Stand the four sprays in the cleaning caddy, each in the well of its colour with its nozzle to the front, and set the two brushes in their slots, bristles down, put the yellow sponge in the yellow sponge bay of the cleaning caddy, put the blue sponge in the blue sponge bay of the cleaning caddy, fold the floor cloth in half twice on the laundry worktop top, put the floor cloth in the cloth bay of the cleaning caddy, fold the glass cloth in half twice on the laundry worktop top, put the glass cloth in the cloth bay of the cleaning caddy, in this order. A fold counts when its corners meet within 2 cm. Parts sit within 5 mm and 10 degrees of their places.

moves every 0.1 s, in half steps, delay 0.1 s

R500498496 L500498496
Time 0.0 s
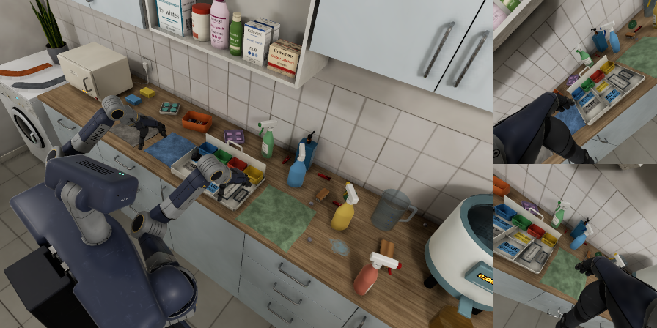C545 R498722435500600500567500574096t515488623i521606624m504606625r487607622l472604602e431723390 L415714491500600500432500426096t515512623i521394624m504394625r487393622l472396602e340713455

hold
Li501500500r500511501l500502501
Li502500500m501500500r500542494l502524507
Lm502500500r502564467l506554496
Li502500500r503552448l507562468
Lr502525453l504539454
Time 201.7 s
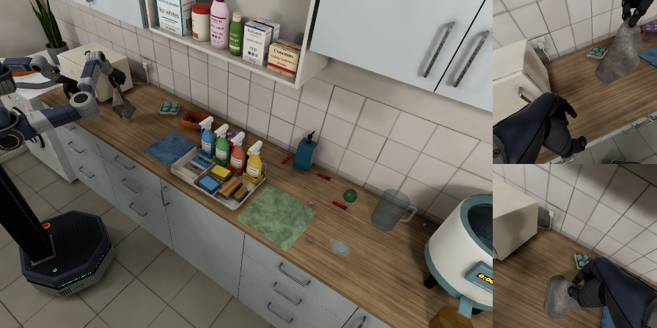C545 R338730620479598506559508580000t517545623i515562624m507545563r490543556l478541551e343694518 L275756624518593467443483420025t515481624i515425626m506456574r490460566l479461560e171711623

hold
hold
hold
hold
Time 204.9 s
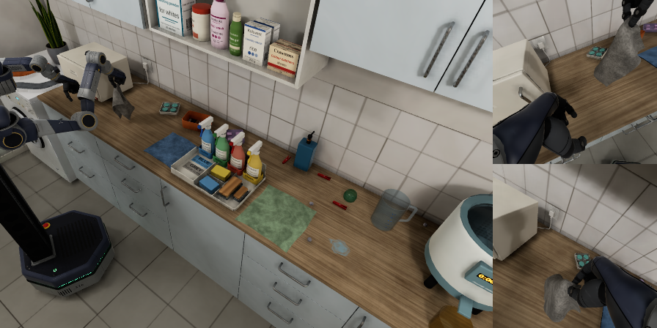C545 R338730620478597506559508580000t517545623i515562624m507545563r490543556l478541551e327727534 L275755624518593467443483420025t515481624i515425626m506456574r490460566l479461560e171711623

Re451516529
Re451510529
Re449506528
Re448502527
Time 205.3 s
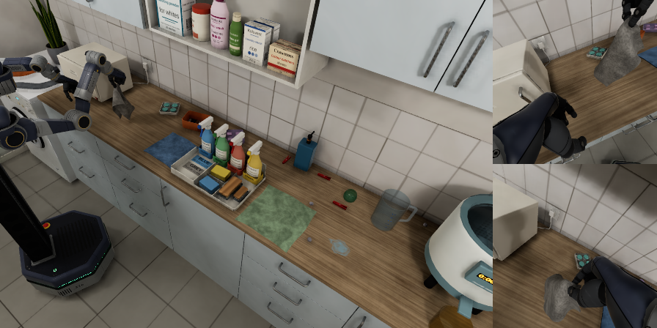C545 R338730620478597506559508580000t517545623i515562624m507545563r490543556l478541551e316731541 L275756624518593467443483420025t515481624i515425626m506456574r490460566l479461560e171711623

Re448498527
Re449494525
Re449488523
Re448484522
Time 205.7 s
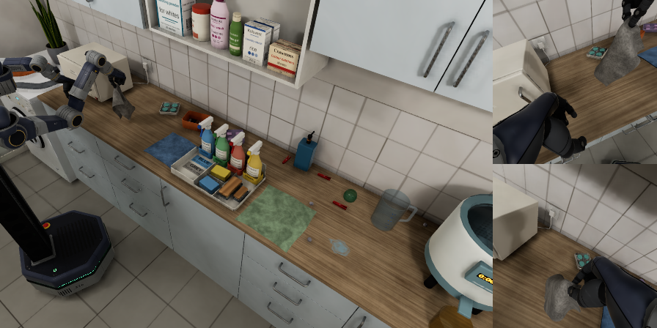C545 R338730620478597506559508580000t517545623i515562624m507545563r490543556l478541551e305731546 L275756624518593467443483420025t515481624i515425626m506456574r490460566l479461560e171711623

R498498495e449482521
R494498481502508501500e453498512
R490500463505516503500e462522500
R486502441507524504500
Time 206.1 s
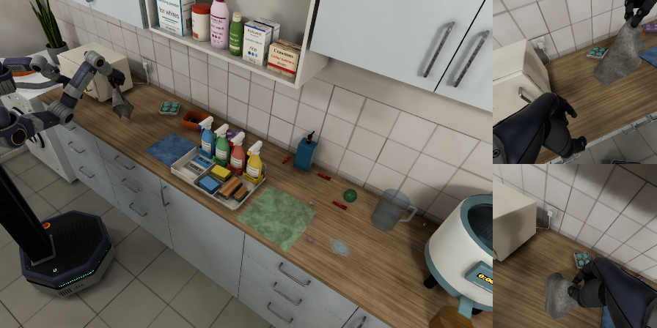C545 R337730617478597508562508578000t517545623i515562624m507545563r490543556l478541551e294729550 L275756625518593467443483420025t515481624i515425626m506456574r490460566l479461560e172711623

R483502428509532505500
R482504423511536506500
R480502422510534507500
R480502422510534507500
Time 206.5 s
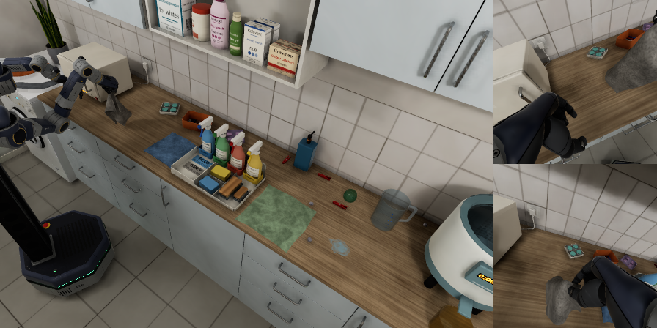C545 R333731603478595521579505561000t517546623i515562624m507545563r490543556l478541551e286740547 L275756624518593467443483420025t515481624i515425626m506456574r490460566l479461560e172711623

R479504424510536507500
R479504424510534507500
R481504425510534507500
R482508427510536507500
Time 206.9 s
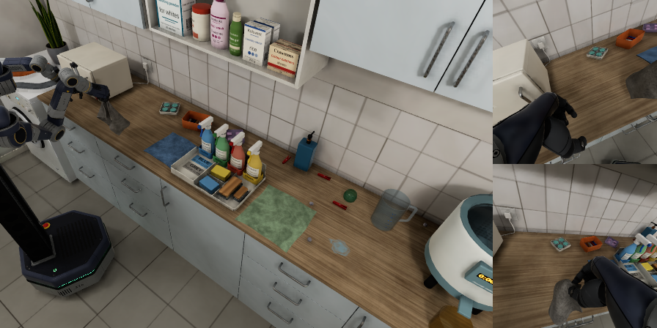C545 R329732587480592535592505539000t516546623i515562624m507545563r490543556l478541551e279749542 L275756624518593467443483420025t515481624i515425626m506456574r490460566l479461560e172711624

R482514432509536505500
R482522439510534503500
R484528444508534502500
R486534450506536501500
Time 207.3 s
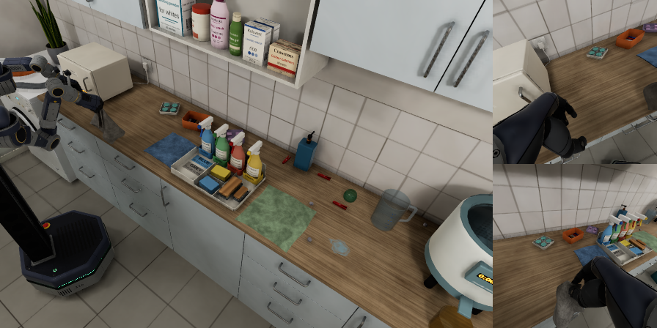C545 R326736573489588546599506513000t515546623i515562624m507545563r490543556l478541551e273757535 L275756624518593467443483420025t515481624i515425626m506456574r490460566l479461560e172711624

R486538457507536499500
R486544461508536497500
R488550462508536497500
R489558465506536497500
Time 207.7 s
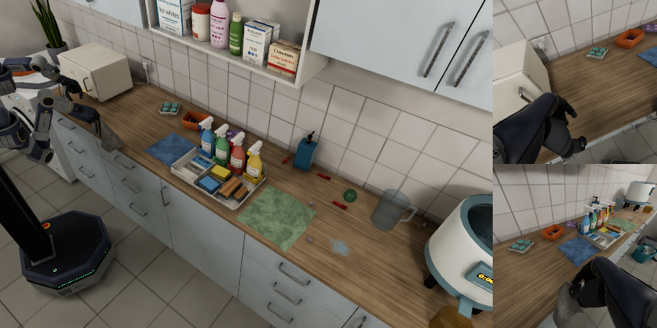C545 R323745564503585553599505485000t515546623i515562625m507545563r490543556l478541551e268768520 L275756624518593467443483420025t515481624i515425626m506456574r490460566l479461560e172711624

R490564468506534497500
R492568473505528496500
R493572478504520497500
R496572487502512496500
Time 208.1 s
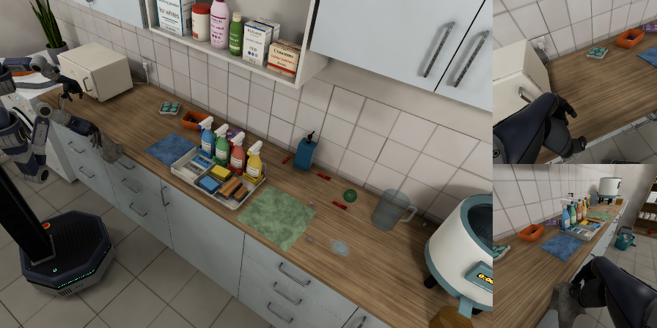C545 R322760558519582554593503463000t514546623i515562625m507545563r490543556l478541551e269778498 L275756624518593467443483420025t515481624i515425626m506456574r490460566l479461560e172711624

R499570493499506497500
R500568500499502497500
R503566506499500497500
R512556520499500497500
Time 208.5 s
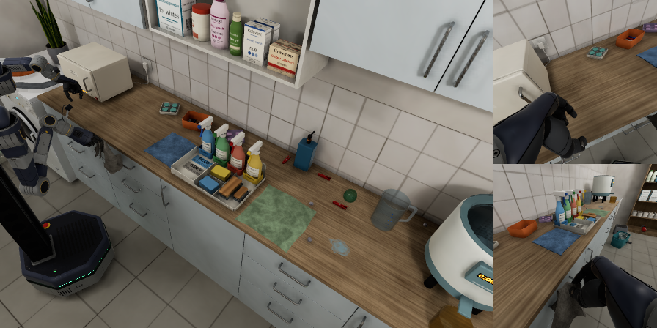C545 R322775558523582553591501459000t514546623i515563625m507545563r490543556l478541551e276781481 L275756624518593467443483420025t515481624i515425626m506456574r490460566l479461560e172711624

R523542530
R529528540
R531520544500500500500
R533518544
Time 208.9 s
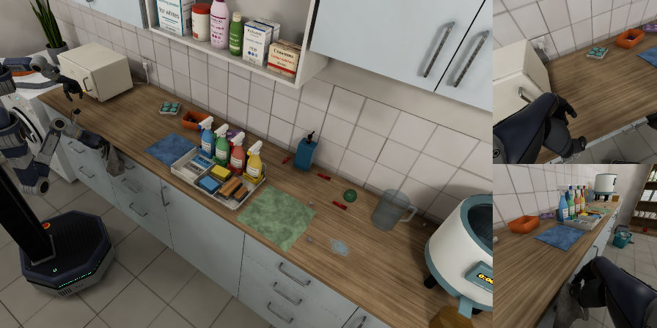C545 R328784566524582552591500459000t514546623i515563625m507545563r490543556l478541551e276781481 L275756624518593467443483420025t515481624i515425626m506456574r490460566l479461560e172711624

R533516544
R535514545
R537512546
R536508548503498499500
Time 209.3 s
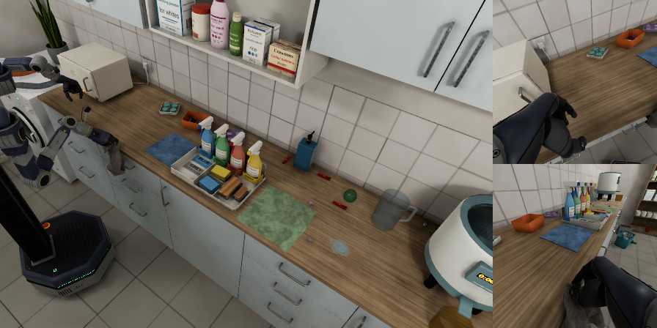C545 R335788576524582552591500459000t514546623i515562625m507545563r490543556l478541551e272780492 L275756624518593467443483420025t515481624i515425626m506456574r490460566l479461560e172711624

R536506548
R538504549504498497500e493482557
R537502551e495480556
R537502551503498499500
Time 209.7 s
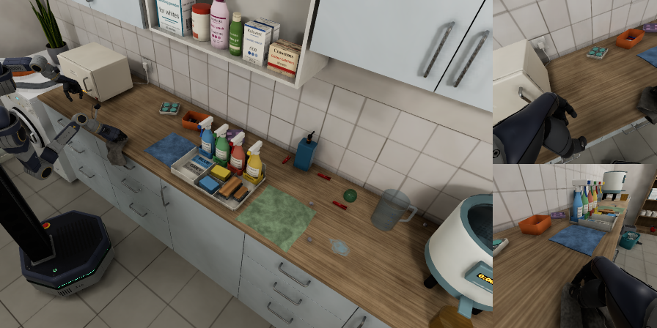C545 R344790588523581554592500461000t514546623i515562625m507545563r490543556l478541551e271777504 L275756624518593467443483420025t515481624i515425626m506456574r490460566l479461560e172711624

R539500550504498497500
R537500551
R537502551503498499500
R537500551504498500500
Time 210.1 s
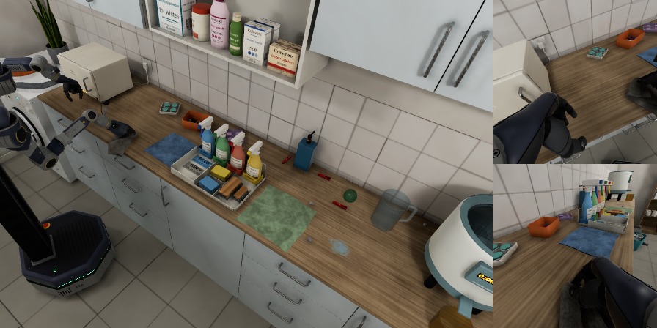C545 R352790600523580555592499462000t514546623i515562625m507545563r490543556l478541551e273771516 L275756624518593467443483420025t515481624i515425626m506456574r490460566l479461560e172711624

R538500549504498497500
R538500549504498497500
R538502549
R538502549503498499500
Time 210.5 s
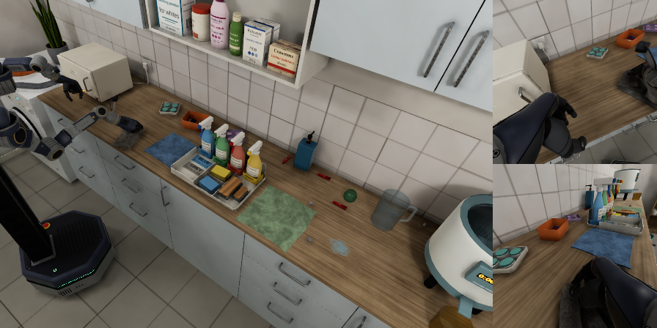C545 R361791612523579557593500463000t514546623i515562625m507545563r490543556l478541551e279765527 L275756624518593467443483420025t515481624i515425626m506456574r490460566l479461560e172711624

R537500551504498497500
R537500551504498497500
R538502549503498499500
R532502542503498499500
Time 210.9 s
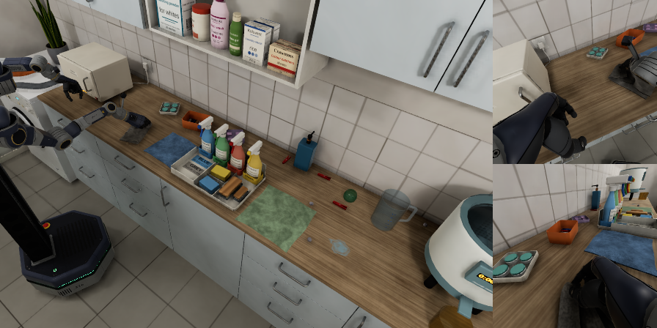C545 R370792624523577559594499465000t514546623i515562625m507545563r490543556l478541551e288756536 L275756624518593467443483420025t515481624i515425626m506456574r490460566l479461560e172711623

R524500533
R512500515
R504498502502500501500
hold
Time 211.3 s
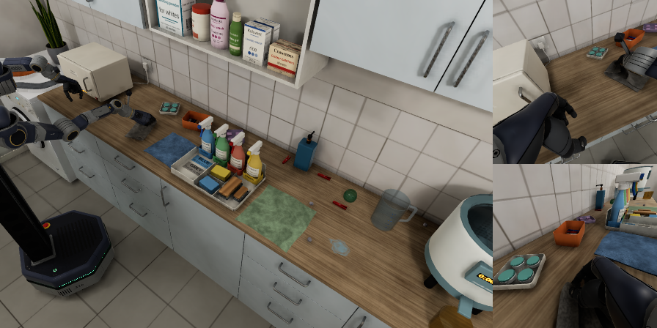C545 R374792630523577560594499465000t514546623i515562625m507545563r490543556l478541551e297746541 L275756625518593467443483420025t515481624i515425626m506456574r490460566l479461560e172711623

R497498496
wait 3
Rt501501499i501495499m500500502r500499502l500500501
Rt501486501i500504500m500499507r500497504l500499503
Rt501475502i500511501m500499506r500498506l501498507
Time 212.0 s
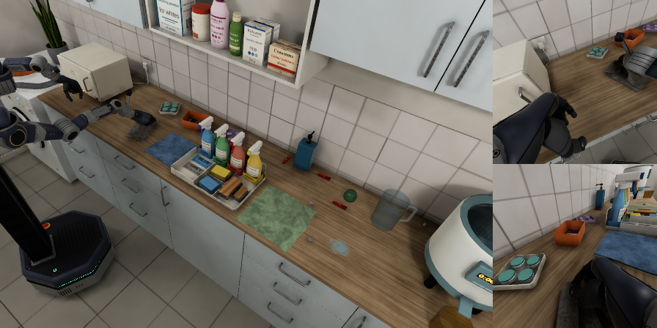C545 R374792630523577560594500465000t514546623i515563625m507545563r490543556l478541551e297746541 L275756624518593467443483420025t515481624i515425626m506456574r490460566l479461560e172711623

Rt500474501i499512501m500499509l501498505
Rr500499503
Rt500493500r500500502l500500502
Rt500499500r500500502l500500502
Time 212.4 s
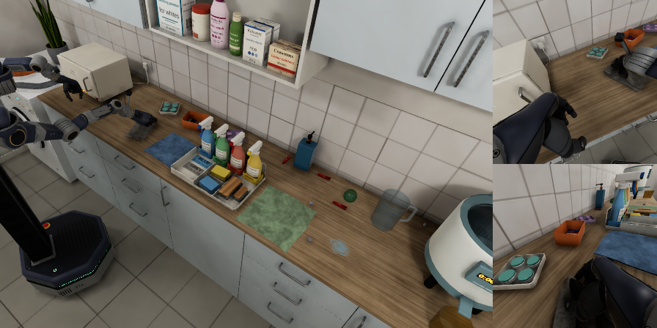C545 R374792630523577560594500465021t515522625i515573625m507543571r490541562l479539557e297746541 L275756624518593467443483420025t515481624i515425626m506456574r490460566l479461560e172711623

Rr500500502
Rr500500502l500500502
Rr500500502
Rr500500502
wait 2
R500496496
R498484495497500501500
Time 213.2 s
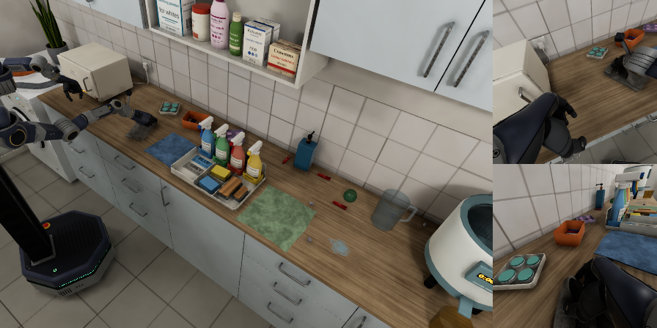C545 R374792630523577560594500465025t515519624i515575626m507543574r490541566l478539560e297746541 L275756624518593467443483420025t515481624i515425626m506456574r490460566l479461560e172711623

R497468489495498502500
R493452483490490502500
R492446473486480502500
R489448465483470502500e469516495
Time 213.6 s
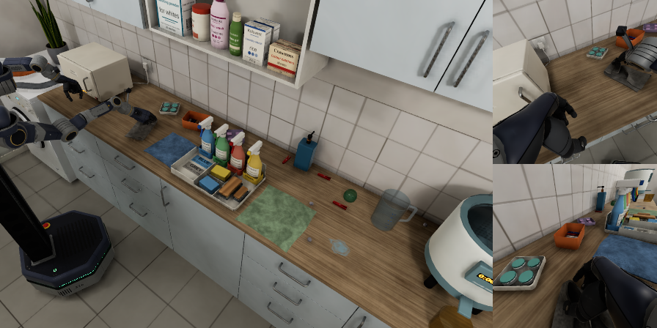C545 R374786628520580557595499468025t515519624i515575626m507543574r490541566l478539560e295747541 L275756625518593467443483420025t515481624i515425626m506456574r490460566l479461560e171711623

R486458459481460501500e472518492
R484464458482454500500
R486470459485454499500
R484478462486452497500
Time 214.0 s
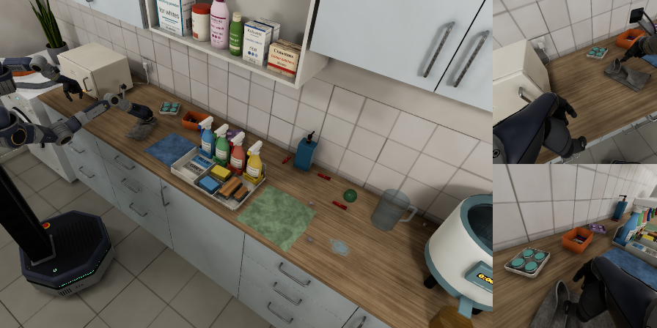C545 R371778621506586551600498491025t515519624i515575626m507543574r490541566l478539560e289752539 L275756624518593467443483420025t515481624i515425626m506456574r490460566l479461560e172711623

R484484467486452497500
R484492469488452496500
R484498471488452496500
R482506475491452495500
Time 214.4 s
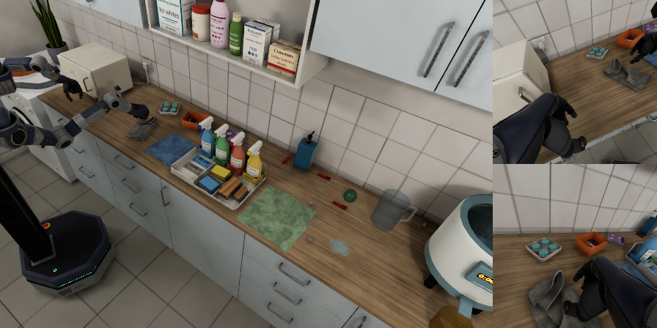C545 R367773614491591541596497527025t515519624i515575626m507543574r490541566l478539560e290755536 L275756624518593467443483420025t515481624i515425626m506456574r490460566l479461560e172711623

R483510477494452495500
R484514478494452495500
R483516480494452495500
R482518479494452495500
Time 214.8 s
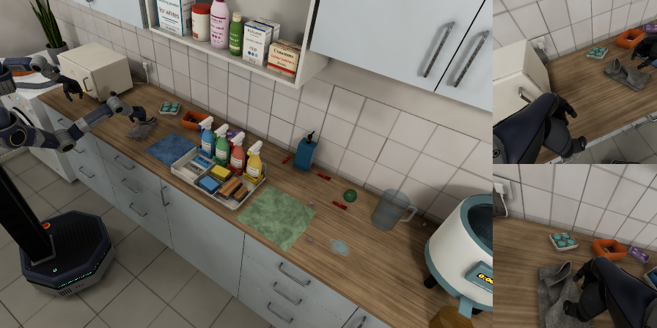C545 R362776608481594529577496564025t515519624i515575626m507543574r490541566l478539560e294757533 L275756624518593467443483420025t515481624i515425626m506456574r490460566l479461560e171711623

R481518481494452495500e520496497
R482518482494452495500e521492499
R482516482494454495500
R484514483496460495500
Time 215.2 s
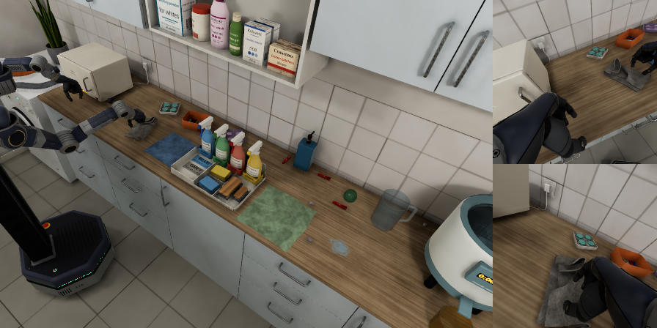C545 R358780604477596516549497587025t515519624i515575626m507543574r490541566l478539560e298757531 L275756624518593467443483420025t515481624i515425626m506456574r490460566l479461560e171711623

R487510486497470496500
R493504492498484499500
R498500495498494499500
hold
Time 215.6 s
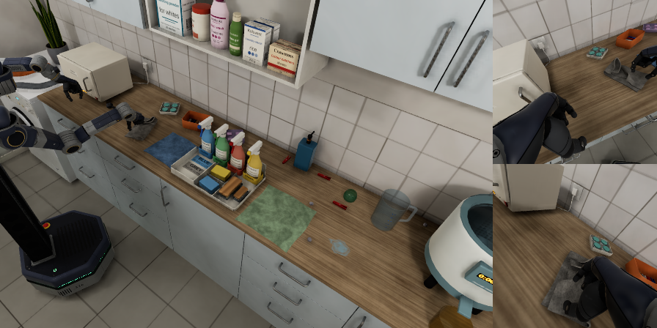C545 R355783601477597508528499596025t515519624i515575626m507543574r490541566l478539560e301757531 L275756624518593467443483420025t515481624i515425626m506456574r490460566l479461560e171711623

hold
hold
R499496497
R502492501503502499500
R507486504504502497500e509500496
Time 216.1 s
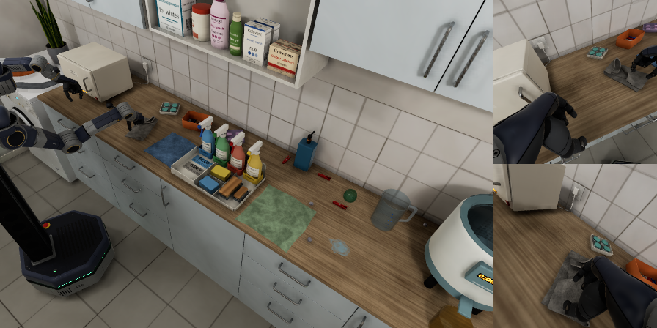C545 R355782601478597507527499596025t515519624i515575626m507543574r490541566l478539560e302756531 L275756624518593467443483420025t515481624i515425626m506456574r490460566l479461560e171711623

R511480506505502496500e518500491
R514474507505502494500e522500489
R515470510506502492500e524498488
R515468510506502492500e530498486
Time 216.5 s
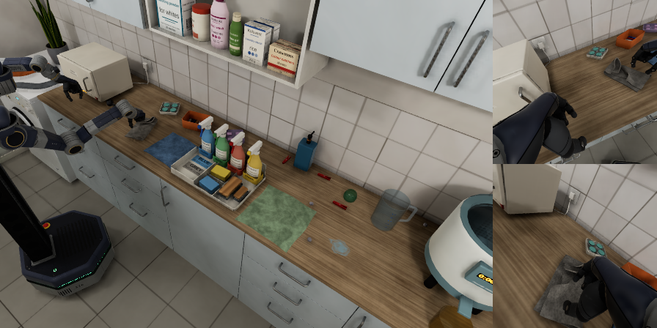C545 R358778603482598511528494596025t515519624i515575626m507543574r490541566l478539560e305757529 L275756624518593467443483420025t515481624i515425626m506456574r490460566l479461560e171711623

R512466511507502495500e534498482
R510468512507502495500e537500477
R508472511505502494500e538498475
R504478509505500494500e537498472
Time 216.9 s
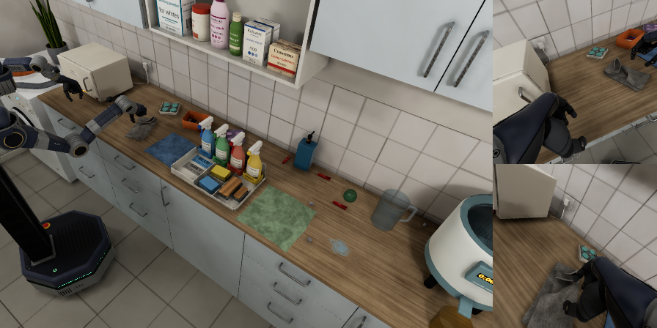C545 R361772606486598515529489595025t515519624i515575626m507543574r490541566l478539560e312756525 L275756624518593467443483420025t515481624i515425626m506456574r490460566l479461560e171711623

R499486506e539496468
R494496503503500499500e538496466
R491504500502500501500e537496463
R489514494498500504500e535496464
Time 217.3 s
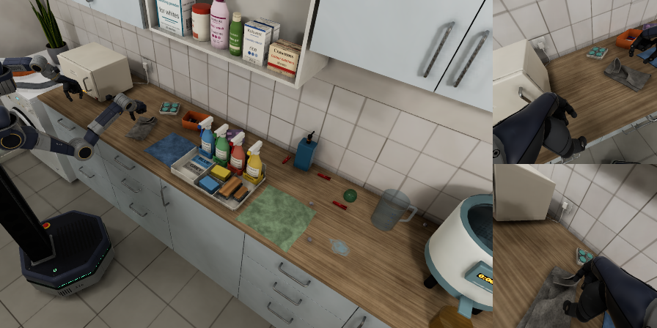C545 R361769609489598517529486595025t515519624i515575626m507543574r490541566l478539560e320756518 L275756624518593467443483420025t515481624i515425626m506456574r490460566l479461560e171711623

R489522492497500505500e532496465
R486528488496500507500e530496464
R486532484496502507500e527494465
R487534482495502506500e524494467
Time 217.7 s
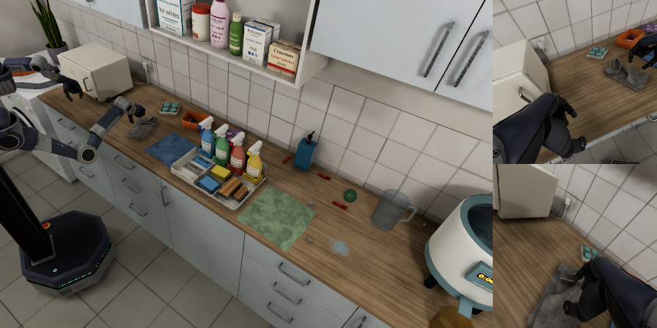C545 R358775607485598515530490595025t515519624i515575626m507543574r490541566l478539560e327755510 L275756624518593467443483420025t515481624i515425626m506456574r490460566l479461560e171711623

R488534480494502508500e519494472
R490532481494502508500e517494477
R491528482495502506500e513494480
R492524485497502505500e511496483
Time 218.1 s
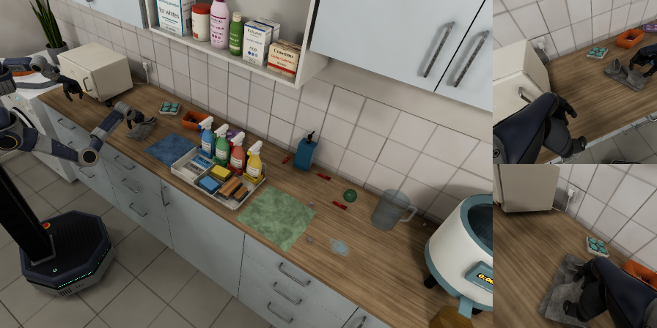C545 R355782603480597510532497595025t515519624i515575626m507543574r490541566l478539560e332754503 L275756624518593467443483420025t515481624i515425626m506456574r490460566l479461560e171711623

R493516487497502505500e508498489
R496508491e505498496
hold
hold
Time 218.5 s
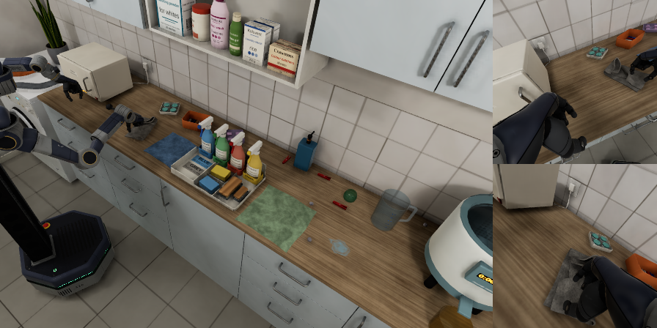C545 R354786601477597509533499594025t515519624i515575626m507543574r490541566l478539560e333754500 L275756624518593467443483420025t515481624i515425626m506456574r490460566l479461560e171711623

hold
R499510497
R499522497
R499528497500498500500
R499526497
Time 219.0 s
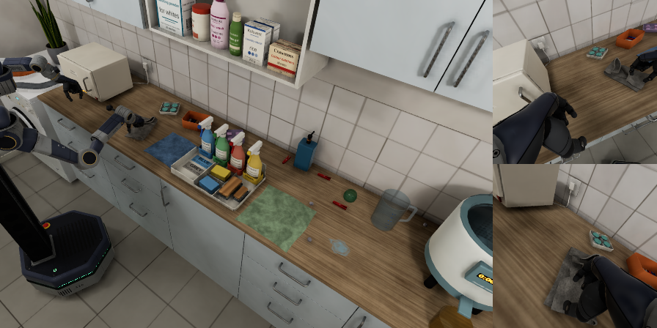C545 R354788601477597509533499594025t515519624i515575626m507543574r490541566l478539560e332754500 L275756624518593467443483420025t515481624i515425626m506456574r490460566l479461560e171711623

R499522497
R499518497
R499516497
R499514497i500499500
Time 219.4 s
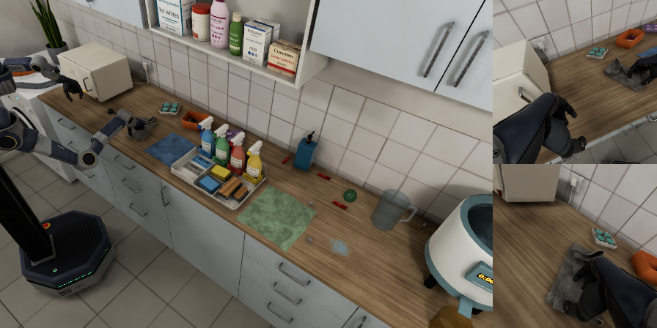C545 R354793601477597508532499595025t515519624i515575626m507543574r490541566l478539560e331756500 L275756624518593467443483420025t515481624i515425626m506456574r490460566l479461560e171711623

hold
R498508495
hold
hold
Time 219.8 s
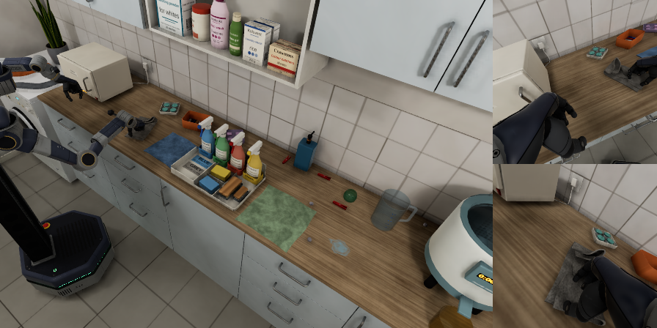C545 R355794602478597509532498595025t515519624i515574625m507543574r490541566l478539560e331756500 L275756624518593467443483420025t515481624i515425626m506456574r490460566l479461560e171711623

Rt500505500i500494500
hold
Rt500505500
Rt500504500i500493500
Rt500504500i500498500
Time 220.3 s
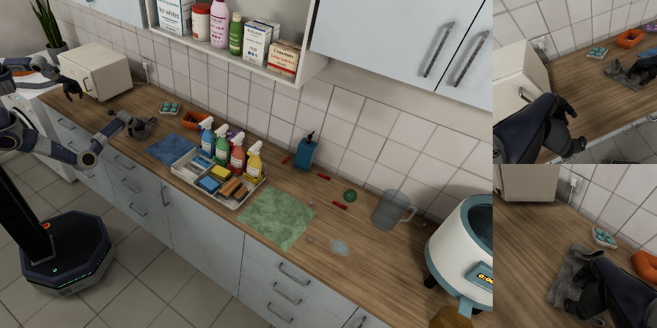C545 R355794602478597510532498595020t515523624i515573626m507543574r490541566l478539560e331756500 L275756624518593467443483420025t515481624i515425626m506456574r490460566l479461560e171711623

Rt500504500
Rt500504500
Rt499505500
hold
Rt499505500
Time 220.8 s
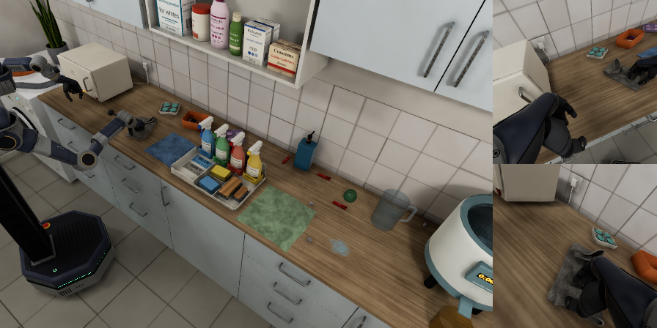C545 R355794602478597510532498595015t515527625i515573626m507543574r490541566l478539560e331756500 L275756624518593467443483420025t515481624i515425626m506456574r490460566l479461560e171711623

Rt500505500
Rt500506499
Rt500506499
Rt500506499
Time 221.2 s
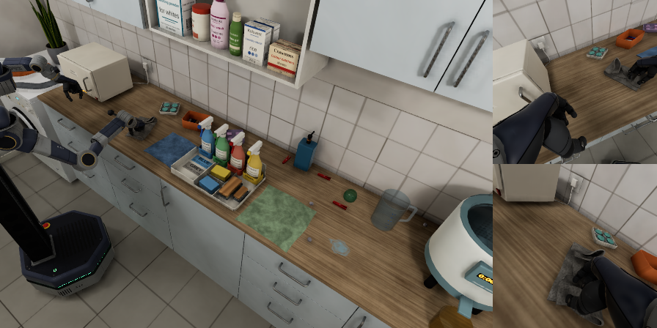C545 R355794602478597510532498595011t515532625i515573626m507543574r490541566l478539560e331756500 L275756624518593467443483420025t515481624i515425626m506456574r490460566l479461560e171711623

Rt500504500
Rt500503500
Rt500504500
Rt500505500
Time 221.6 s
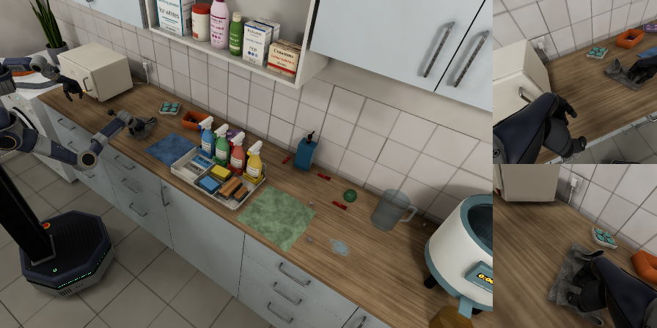C545 R355794602478597510532498595007t515536625i515573626m507543574r490541566l478539560e331756500 L275756624518593467443483420025t515481624i515425626m506456574r490460566l479461560e171711623

hold
Rt500506499
Rt500507499
Rt500507499
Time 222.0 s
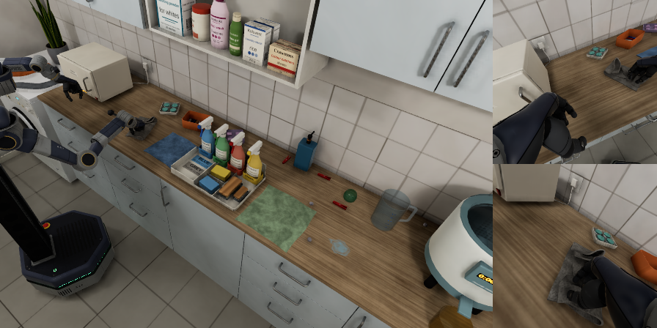C545 R355794602478597510532498595003t515540625i515573626m507544574r490541566l478539560e331756500 L275756624518593467443483420025t515481624i515425626m506456574r490460566l479461560e171711623

Rt500505500
hold
Rt500503500
Rt500503498i501492499r500500499l501500499
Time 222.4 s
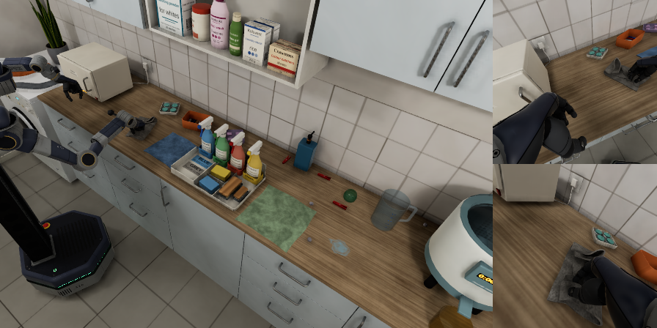C545 R355794602478597510532498595000t515545625i515573626m507544574r490541566l478539560e331756500 L275756624518593467443483420025t515481624i515425626m506456574r490460566l479461560e171711623

Rt501510496i502485497m500500497r500500497l501500497
Rt501513495i502481496
Rm500500497r500500497
Rm500500497r500500497l500500497
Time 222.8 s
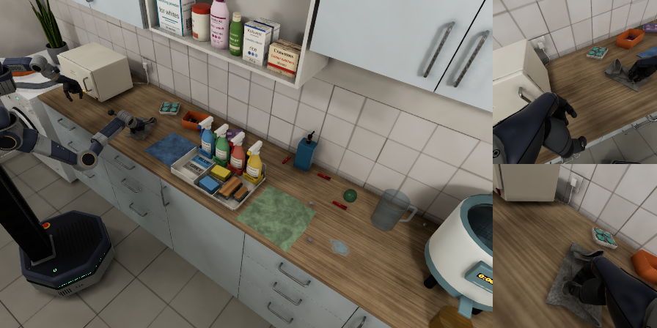C545 R355794602478597510532498595000t516549623i515567625m507544571r490540564l479539557e331756500 L275756625518593467443483420025t515481624i515425626m506456574r490460566l479461560e171711623

Rm500500497
Rm500500497r500500497
Rm500500497r500500497l501501498
Rm500500497l501501498
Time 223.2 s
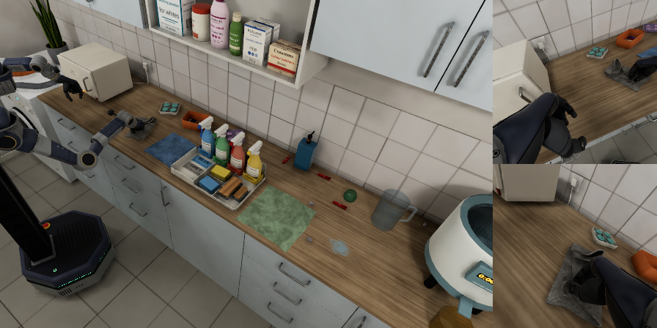C545 R355794602478597510532498595000t516549624i515567625m507544568r490540560l479539555e331756500 L275756624518593467443483420025t515481624i515425626m506456574r490460566l479461560e171711623

Rm500500497r500501497l500501498
Rm500500497l500500498
R501500494498500504500m500500497l500501498 L507502495t500499500i500501500
R506486492500500509500m500501498r499501499l500501499 L520506492501498498500
R511470492504500513500m500501498 L539514486504496497500
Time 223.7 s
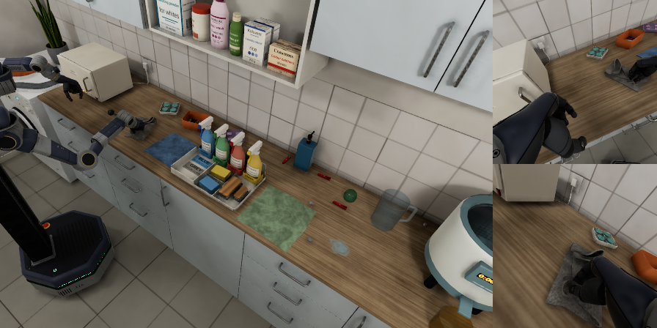C545 R355794602477597509532499595000t516549624i515567625m507544564r491541557l479540552e331756500 L276756624518593467443483420025t515481624i515426626m506456574r490460566l479461560e172711624

R517458493505500516500r499501499 L559522479504494497500
R524456492506500519500t500511496i502486496r500501499 L572526474505492496500
R534458491507500522500 L578528475505492496500e601522557
R543464486508500524500 L579530474505492496500e607522549
